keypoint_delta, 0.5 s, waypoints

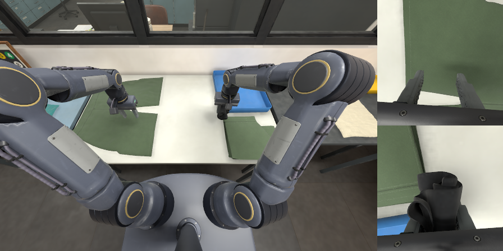R 182 578 453, 0 100 2, -100 0 8, 36. L -292 551 404, 0 100 0, -100 0 1, 50. Base. Head 0 58. Camera 1473, 0 85 53, 100 0 0

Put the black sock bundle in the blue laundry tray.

R579497546496500505505501503 B500500500 E500500
